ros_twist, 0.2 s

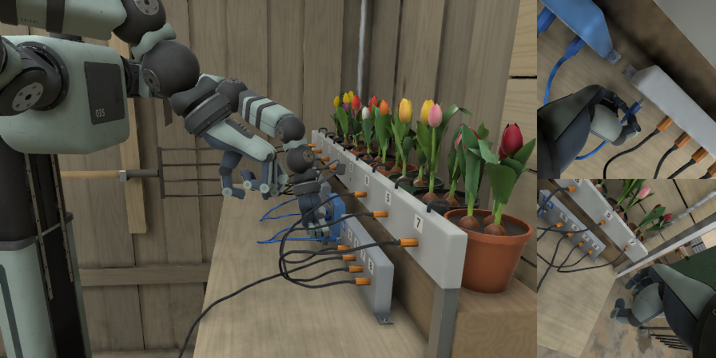R 498 -310 1037, 1 1 -100, 100 0 1, 13, tips 14 22 90, 14 57 92, 6 37 62, -8 33 55. L 617 -15 846, 27 -81 -52, -2 -55 84, 1, tips 17 -29 90, 15 -48 91, 5 -38 52, -8 -37 46. Base. Camera 570 -791 1198, -10 96 -26, 99 10 -1

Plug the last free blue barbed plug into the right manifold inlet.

right_twist: {linear: {x: 0.000, y: 0.000, z: 0.000}, angular: {x: 0.00, y: 0.00, z: 0.00}}
right_gripper: {position: 0.013}
right_thumb: {thumb_x: 0.000, thumb_y: 0.000, thumb_z: 0.000}
right_index: {index_x: 0.000, index_y: 0.000, index_z: 0.000}
right_middle: {middle_x: 0.000, middle_y: 0.000, middle_z: 0.000}
right_ring: {ring_x: 0.000, ring_y: 0.000, ring_z: 0.000}
left_twist: {linear: {x: 0.036, y: 0.007, z: 0.005}, angular: {x: 0.00, y: 0.01, z: -0.01}}
left_gripper: {position: 0.000}
left_thumb: {thumb_x: 0.000, thumb_y: 0.000, thumb_z: 0.000}
left_index: {index_x: 0.000, index_y: 0.000, index_z: 0.000}
left_middle: {middle_x: 0.000, middle_y: 0.000, middle_z: 0.000}
left_ring: {ring_x: 0.000, ring_y: 0.000, ring_z: 0.000}
cmd_vel: {linear: {x: 0.000, y: 0.000}, angular: {z: 0.00}}
